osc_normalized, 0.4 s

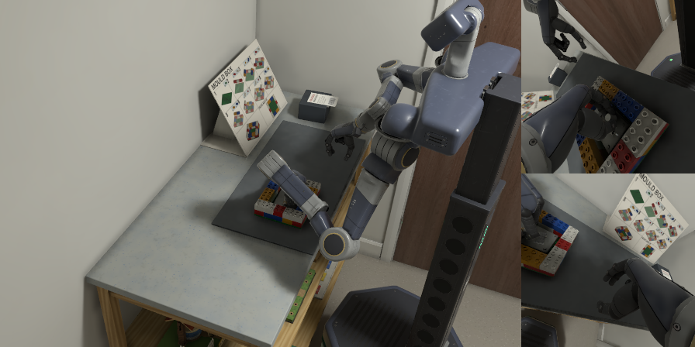R 350 -45 110, 0 1 -100, 100 0 0, 40, tips 15 20 124, 24 75 126, 6 74 125, -10 40 66, -21 39 60. L 387 187 48, 10 -3 -99, 16 99 -1, 8, tips 16 -34 124, 24 -56 125, 6 -59 124, -10 -43 56, -22 -42 51. Base. Camera -300 1441 1269, 43 -66 -62, -83 -56 3

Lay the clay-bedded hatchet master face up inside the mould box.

[0.000, 0.000, 0.000, 0.000, 0.000, 0.000, 0.17, 0.000, 0.000, 0.000, 0.000, 0.000, 0.000, 0.000, 0.000, 0.000, 0.000, 0.000, 0.000, 0.000, 0.000, 0.000, 0.000, 0.002, 0.093, 0.000, 0.000, 0.000, 0.65, 0.000, 0.019, 0.001, 0.002, -0.028, 0.001, 0.000, -0.025, 0.001, 0.000, 0.000, 0.000, 0.000, 0.000, 0.000, 0.000, 0.000, 0.000]
